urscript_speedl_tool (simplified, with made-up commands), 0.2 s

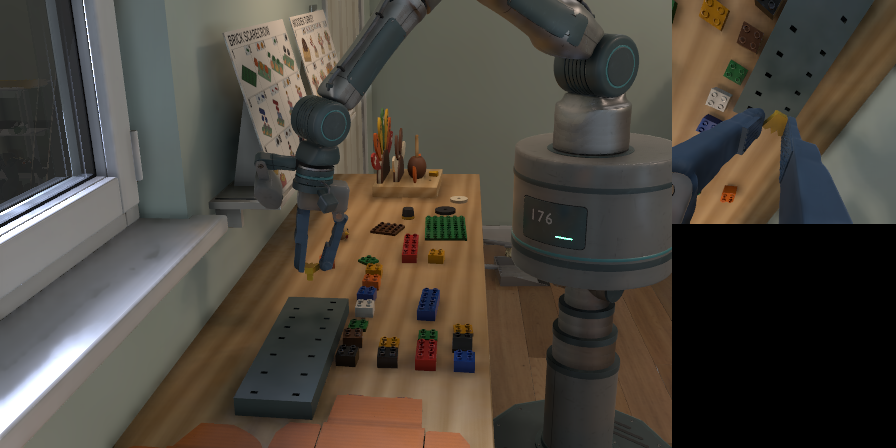R -73 459 1184, -16 99 -2, -98 -16 -9, 25. Base. Camera 569, -1 31 95, 100 4 0

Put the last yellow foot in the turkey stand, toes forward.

speedl(in_tool([-0.067, -0.087, -0.066, 0.02, -0.02, 0.21]), a=5)
rq_move(197)
set_base([0.000, 0.000, 0.00])
